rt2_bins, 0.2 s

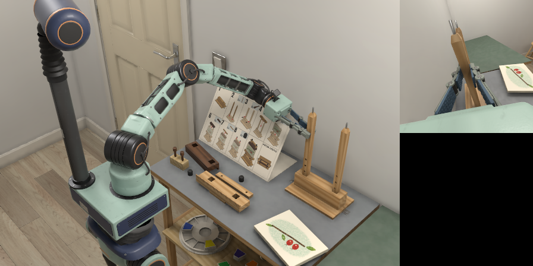R 666 -233 273, 0 -97 -25, -100 0 0, 22. Base. Camera -599 -1084 1350, 53 61 -58, 74 -68 -4

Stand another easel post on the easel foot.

0 127 128 127 129 127 128 182 128 128 128
